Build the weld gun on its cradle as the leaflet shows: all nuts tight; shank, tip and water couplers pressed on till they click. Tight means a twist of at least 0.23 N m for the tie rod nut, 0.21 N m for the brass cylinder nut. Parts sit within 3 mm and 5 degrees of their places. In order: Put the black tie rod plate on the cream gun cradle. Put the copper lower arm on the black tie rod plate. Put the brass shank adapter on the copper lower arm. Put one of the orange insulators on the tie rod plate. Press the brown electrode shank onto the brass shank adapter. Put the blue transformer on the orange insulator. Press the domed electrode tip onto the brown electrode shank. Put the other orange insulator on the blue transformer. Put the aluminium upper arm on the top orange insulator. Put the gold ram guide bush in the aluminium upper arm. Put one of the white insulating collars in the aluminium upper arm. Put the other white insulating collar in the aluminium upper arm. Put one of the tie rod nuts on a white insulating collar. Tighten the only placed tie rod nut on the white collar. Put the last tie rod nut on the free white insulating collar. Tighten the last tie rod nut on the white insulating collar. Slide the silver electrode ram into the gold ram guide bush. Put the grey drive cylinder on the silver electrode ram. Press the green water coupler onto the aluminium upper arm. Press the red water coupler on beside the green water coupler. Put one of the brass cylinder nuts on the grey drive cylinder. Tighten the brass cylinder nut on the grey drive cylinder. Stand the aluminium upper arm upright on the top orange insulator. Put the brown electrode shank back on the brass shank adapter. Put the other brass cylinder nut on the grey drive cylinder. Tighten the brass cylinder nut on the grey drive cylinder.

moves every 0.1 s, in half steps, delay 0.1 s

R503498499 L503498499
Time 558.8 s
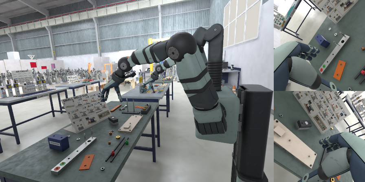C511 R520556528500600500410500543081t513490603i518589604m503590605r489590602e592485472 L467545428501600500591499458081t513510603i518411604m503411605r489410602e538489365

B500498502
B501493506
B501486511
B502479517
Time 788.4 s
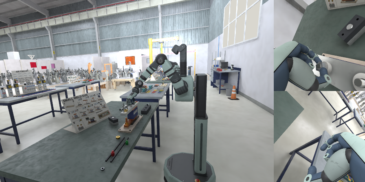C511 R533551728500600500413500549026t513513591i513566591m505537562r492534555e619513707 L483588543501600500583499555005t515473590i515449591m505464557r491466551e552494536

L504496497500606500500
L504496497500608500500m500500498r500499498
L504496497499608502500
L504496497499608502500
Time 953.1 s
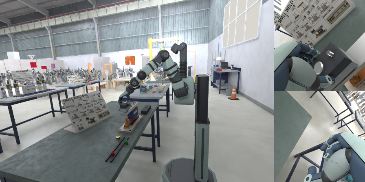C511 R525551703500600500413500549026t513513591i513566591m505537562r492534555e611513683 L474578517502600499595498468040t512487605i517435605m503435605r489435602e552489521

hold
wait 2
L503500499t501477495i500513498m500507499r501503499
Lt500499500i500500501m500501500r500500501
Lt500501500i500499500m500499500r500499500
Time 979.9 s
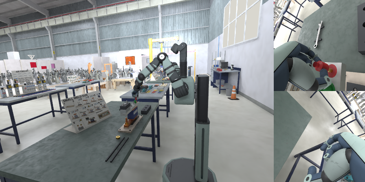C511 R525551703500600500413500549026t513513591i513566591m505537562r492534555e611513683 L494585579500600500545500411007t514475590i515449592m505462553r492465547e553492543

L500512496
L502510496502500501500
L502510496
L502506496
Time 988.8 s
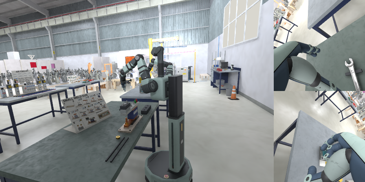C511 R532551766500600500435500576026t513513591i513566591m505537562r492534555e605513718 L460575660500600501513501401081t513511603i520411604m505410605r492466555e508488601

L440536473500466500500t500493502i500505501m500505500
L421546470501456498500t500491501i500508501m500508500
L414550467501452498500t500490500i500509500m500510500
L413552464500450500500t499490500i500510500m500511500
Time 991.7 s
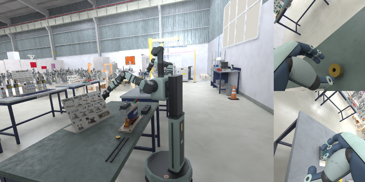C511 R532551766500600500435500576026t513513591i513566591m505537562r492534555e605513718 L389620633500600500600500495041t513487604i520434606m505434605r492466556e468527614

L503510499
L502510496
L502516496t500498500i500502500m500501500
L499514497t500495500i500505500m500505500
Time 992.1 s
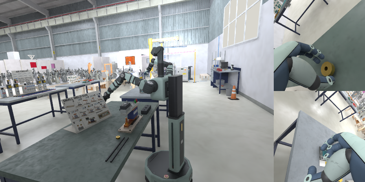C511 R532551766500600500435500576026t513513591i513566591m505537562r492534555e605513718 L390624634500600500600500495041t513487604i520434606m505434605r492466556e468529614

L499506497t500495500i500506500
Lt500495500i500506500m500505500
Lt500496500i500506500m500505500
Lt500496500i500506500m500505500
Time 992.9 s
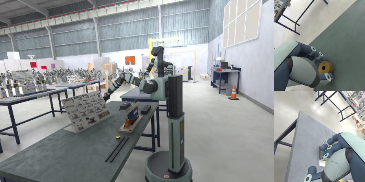C511 R532551766500600500435500576026t513513591i513566591m505537562r492534555e605513718 L390626634500600500600500495025t513481605i520444606m505444606r492466556e467531615

Lt501487497i499506498m500502498r500500497
Lm500503499
Lr500500498
Li499507499m500504499r500500498
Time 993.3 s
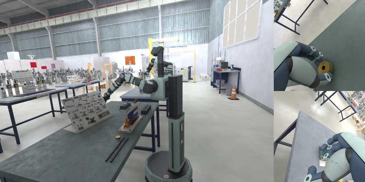C511 R532551766500600500435500576026t513513591i513566591m505537562r492534555e605513718 L390626634500600500600500495023t512479604i520444605m505444605r492466553e467531615

Lr500500498
Li499507498r500500498
L504496497r500500498
Li499507498r500500498
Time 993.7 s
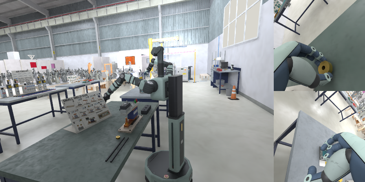C511 R532551766500600500435500576026t513513591i513566591m505537562r492534555e605513718 L390626634500600500600500495023t512479604i520444606m505444605r492466551e467531615

Lt502488497r500499498
hold
hold
L499490497t501489498r500499498
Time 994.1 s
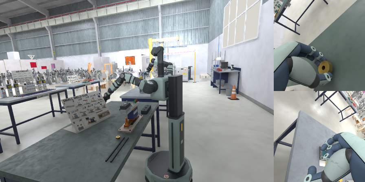C511 R532551766500600500435500576026t513513591i513566591m505537562r492534555e605513718 L390626634500600500600500495023t513479604i520444606m505444605r492465549e467530615

L502478496
L504468497
L506462497502496501500
L517454498501490498500
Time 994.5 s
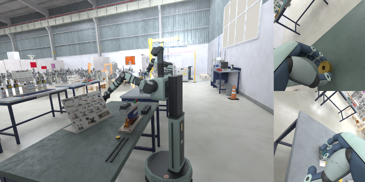C511 R531551766500600500435500576026t513513591i513566591m505537562r492534555e605513718 L390622634500600500600500495023t513479604i520444606m505444605r492464547e468527614

L528448499501482498500
L544442498500470500500
L556438495500460500500
L562432489500454500500
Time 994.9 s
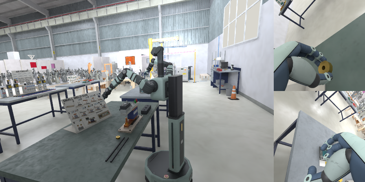C511 R531551766500600500435500576026t513513591i513566591m505537562r492534555e605513718 L396611633500600500600500509023t513479604i520444606m505444605r492464547e475518615

L562430485500450500500
L561426478501446498500
L557424469501444498500e555464506
L552422460499444497500
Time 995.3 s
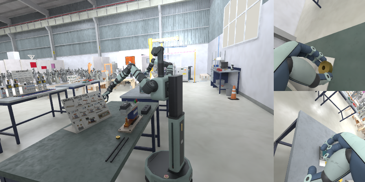C511 R532551766500600500435500576026t513513591i513566591m505537562r492534555e605513718 L409596631500600501589500545023t513479604i520444606m505444605r492464547e488507617

L547420452499442497500
L539422446501444498500
L533424441500446500500
L525430439498450499500
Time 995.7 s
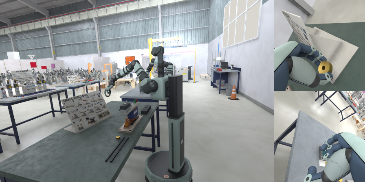C511 R532551766500600500435500576026t513513591i513566591m505537562r492534555e605513718 L419579622500600501563500578023t513479604i520444606m505444605r492464547e498500616

L518434439499452497500
L512440441501456498500
L510450446501464498500
L507470465500480500500
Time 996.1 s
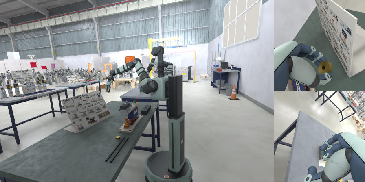C511 R532551766500600500435500576026t513513591i513566591m505537562r492534555e605513718 L423564609500600500531500595023t513479604i520444606m505444605r492464547e501497614

L503490486500492500500
L502498496
hold
hold
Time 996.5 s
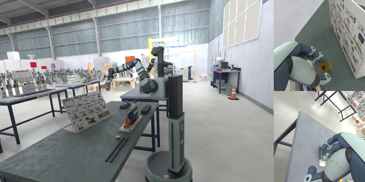C511 R532551766500600500435500576026t513513591i513566591m505537562r492534555e605513718 L424560605500600501522499598023t513479604i520444606m505444605r492464547e500497614

hold
L500500496
L499502493
hold
hold
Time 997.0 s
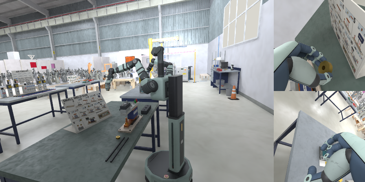C511 R532551766500600500435500576026t513513591i513566591m505537562r492534555e605513718 L424561605500600500522500598023t513479604i520444606m505444605r492464547e500497614

L501498498
hold
B500500503
B499500511
B497500523
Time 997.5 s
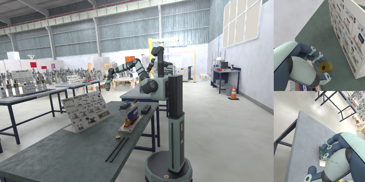C511 R531551766500600500434500575026t513513591i513566591m505537562r492534555e605513718 L424561604500600500522500598023t513479604i520444606m505444605r492464547e500497613

B495500536
B494500547
B493500556
B492500563
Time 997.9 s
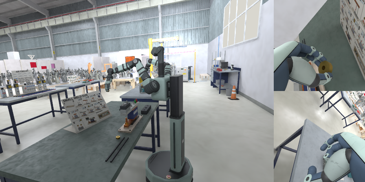C511 R517551760500600500427500568026t513513591i513566591m505537562r492534555e595513720 L426561588500600500512500599023t513479604i520444606m505444605r492464547e501497605

B491500570
B490499574
B490499576
B490499575
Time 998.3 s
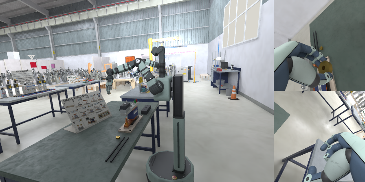C511 R489551743500600500414500552026t513513591i513566591m505537562r492534555e574513721 L436561557500600500491500600023t513479604i520444606m505444605r492464547e507497589

B491500574
B491500570
B492500563
B493500555
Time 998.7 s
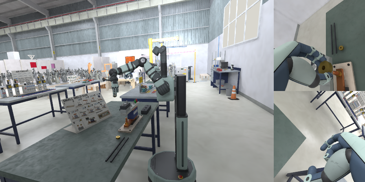C511 R465551720500600500405500532026t513513591i513566591m505537562r492534555e552513716 L455561526500600500469499595023t513479604i520444606m505444605r492464547e516497573

B494500545
B496500534
B497500523
B499500511
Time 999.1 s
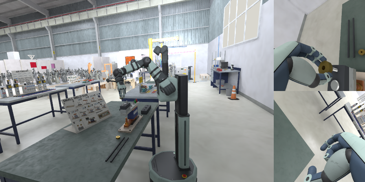C511 R452551702500600500402500518026t513513591i513566591m505537562r492534555e539513711 L470561508500600501456499590023t513479604i520444606m505444605r492464547e523497564

hold
Lt502489497m500505498
hold
hold
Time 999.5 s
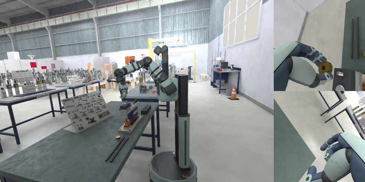C511 R450551699500600500401500516026t513513591i513566591m505537562r492534555e537513710 L471561507500600500454500589023t513479604i520444606m505444605r492464547e524497563

hold
hold
hold
L499520502
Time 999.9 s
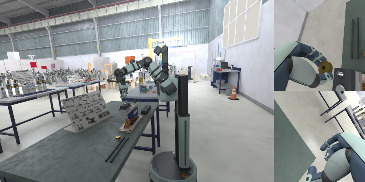C511 R450551699500600500401500516026t513513591i513566591m505537562r492534555e537513710 L472561507500600500454500589023t513479604i520444606m505444605r492464547e524497563

L497536505
L498526504
hold
L504500497500500500500
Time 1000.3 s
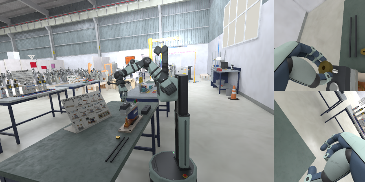C511 R450551699500600500401500516026t513513591i513566591m505537562r492534555e537513710 L471566508500600500454500589023t513479604i520444606m505444605r492464547e523498562

hold
L504500497
L504508497
L505516496498500499500
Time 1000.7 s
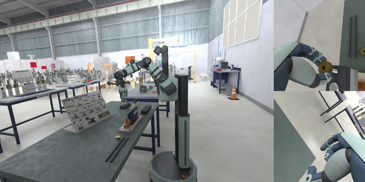C511 R450551700500600500401500516026t513513591i513566591m505537562r492534555e537513710 L471566508500600500454500589023t513479604i520444606m505444605r492464547e523498562

L505514496
L504510497
L503508499
L503512499
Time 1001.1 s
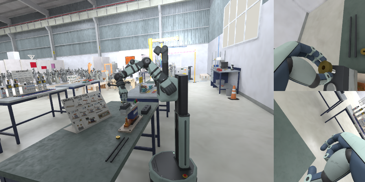C511 R450551699500600500401500516026t513513591i513566591m505537562r492534555e537513710 L471568507500600499454501589023t513479604i520444606m505444605r492464547e523498561

Lt500489498
hold
hold
hold
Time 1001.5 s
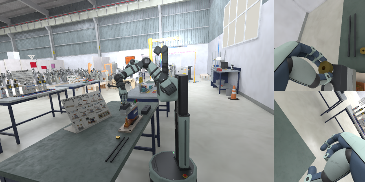C511 R450551699500600500401500516026t513513591i513566591m505537562r492534555e537513710 L471570507501600499454501589023t513480604i520445606m505445605r492464547e522499561

hold
hold
L504508497
L504514497
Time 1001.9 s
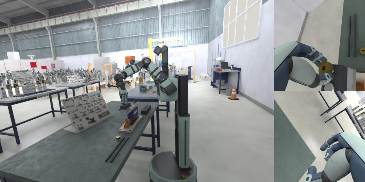C511 R450551700500600500401500516026t513513591i513566591m505537562r492534555e537513710 L471570507500600499454501589023t513480605i520445606m505445605r492464547e522499561

L504510497
hold
hold
Lt501485496i499507498
L502502496e491502478
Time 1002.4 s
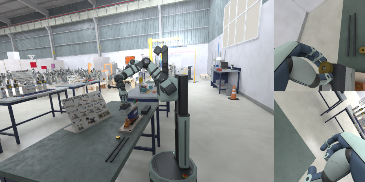C511 R450551700500600500401500516026t513513591i513566591m505537562r492534555e537513710 L471572507500600499454501589023t513480605i520445606m505445604r492464547e522499560

Lt501484496e491502461
Lt501485496i499508498e490504459
Le489508460
Le489510460
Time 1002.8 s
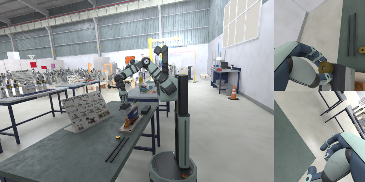C511 R450551700500600500401500516026t513513591i513566591m505537562r492534555e537513710 L471572507500600499454501589022t512480604i520445606m505445604r492464547e521499554

Le487512460
Le485514459
L502502496500502500500e487516460
L503502495501528498500e517490468
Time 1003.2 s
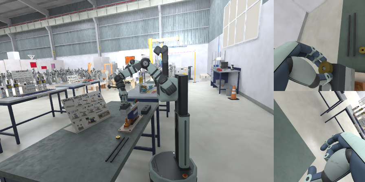C511 R450551700500600500401500516026t513513591i513566591m505537562r492534555e537513710 L471572507500600499454501589022t512480604i520445606m505445604r492464547e519500544

L505502496501570498500
L506502497500598500500
L506502497502606501500
L504504497502608501500
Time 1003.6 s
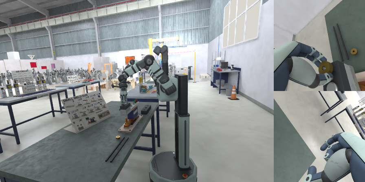C511 R450551700500600499401500516026t513513591i513566591m505537562r492534555e537513710 L471572507501600499497501600022t513480604i520446606m505445604r492464547e530494535

L504504497500608500500
L504502500500592500500
L504504500500566500500e554520426
L504504500500552500500e534552398
